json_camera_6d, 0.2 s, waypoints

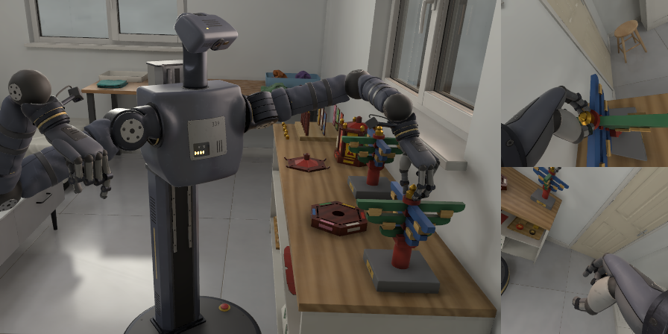R -320 45 888, -3 94 34, 94 14 -31, 29, tips 15 16 125, 15 77 126, 7 43 74, -10 40 66, -22 39 59. L 413 64 1131, -2 93 36, -45 -33 83, 22, tips 16 -28 124, 23 -65 125, 6 -65 125, -10 -42 57, -22 -41 51. Base. Camera 694, 3 -94 -35
{"right": {"position": [-0.320, 0.045, 0.888], "rotation": [0.337, -0.313, 0.888, 0.941, 0.142, -0.307], "gripper": 0.029, "thumb": [0.015, 0.016, 0.125], "index": [0.015, 0.077, 0.126], "middle": [0.007, 0.043, 0.074], "ring": [-0.010, 0.040, 0.066], "little": [-0.022, 0.039, 0.059]}, "left": {"position": [0.413, 0.064, 1.131], "rotation": [-0.890, 0.142, -0.433, -0.455, -0.329, 0.828], "gripper": 0.022, "thumb": [0.016, -0.028, 0.124], "index": [0.023, -0.065, 0.125], "middle": [0.006, -0.065, 0.125], "ring": [-0.010, -0.042, 0.057], "little": [-0.022, -0.041, 0.051]}, "base": [0.000, 0.000, 0.000]}

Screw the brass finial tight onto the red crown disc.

{"right": {"position": [-0.320, 0.045, 0.888], "rotation": [0.337, -0.313, 0.888, 0.941, 0.143, -0.306], "gripper": 0.029, "thumb": [0.015, 0.016, 0.125], "index": [0.015, 0.077, 0.126], "middle": [0.007, 0.043, 0.074], "ring": [-0.010, 0.040, 0.066], "little": [-0.021, 0.040, 0.059]}, "left": {"position": [0.415, 0.063, 1.130], "rotation": [-0.993, 0.014, -0.117, -0.114, -0.350, 0.930], "gripper": 0.007, "thumb": [0.015, -0.047, 0.118], "index": [0.022, -0.057, 0.123], "middle": [0.006, -0.057, 0.122], "ring": [-0.010, -0.042, 0.057], "little": [-0.022, -0.042, 0.050]}, "base": [0.000, 0.000, 0.000]}
